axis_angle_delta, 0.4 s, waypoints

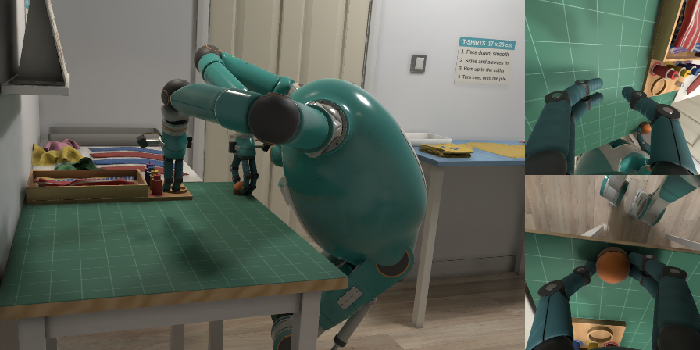R 259 -28 22, 0 0 -100, -49 87 0, 43, tips 0 -30 145, 12 30 147, -12 30 147. L 427 237 91, 14 -38 -92, 30 -86 40, 26, tips 0 22 145, 12 -21 146, -12 -21 146. Base. Camera 207 1540 412, 0 -98 -22, -100 -1 6

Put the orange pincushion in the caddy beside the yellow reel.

right position: 0.0 0.0 0.4; gripper: 2.8; thumb: 0.0 0.8 -0.1; index: 0.0 -0.8 -0.1; middle: 0.0 -0.7 -0.1
left position: 0.0 0.0 0.0; rotation: 0.73 -0.56 0.39 0.6; gripper: 2.6; thumb: 0.0 0.0 0.0; index: 0.0 0.0 0.0; middle: 0.0 0.1 0.0
base: 0.0 0.0 0.0
